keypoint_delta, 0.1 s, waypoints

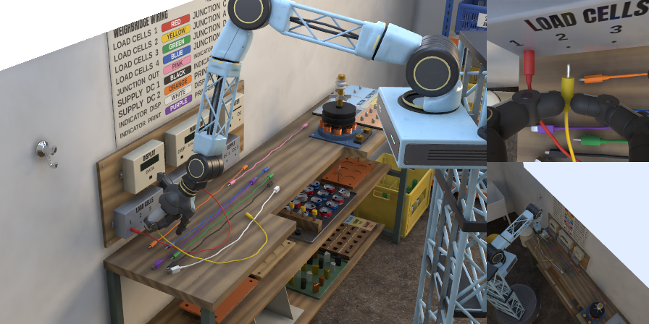R -258 1152 1827, -56 82 11, 55 27 79, 5, tips 0 -15 159, 30 93 177, 0 12 161, -30 93 177. Base. Camera 2041, 0 45 89, 100 -1 0

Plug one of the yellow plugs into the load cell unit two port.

R497501501502501505497498497t500512492i500500500m500484491r500500500 B500500500
